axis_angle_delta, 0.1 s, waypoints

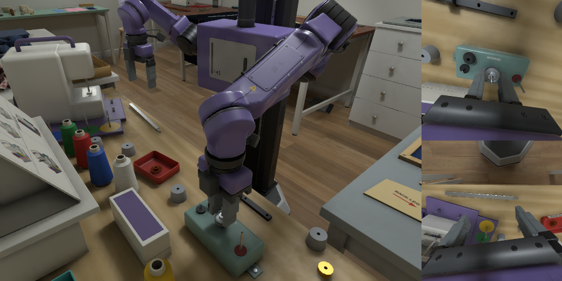R 379 -190 163, 0 0 -100, 0 100 0, 94. L 614 343 81, 0 0 -100, 18 98 0, 30. Base. Camera 932 574 498, -65 -54 -53, -64 77 1

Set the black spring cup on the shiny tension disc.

right position: 0.0 0.0 0.0
left position: 0.0 0.0 0.8; rotation: -0.04 -0.14 0.99 0.8
base: 0.0 0.0 0.0
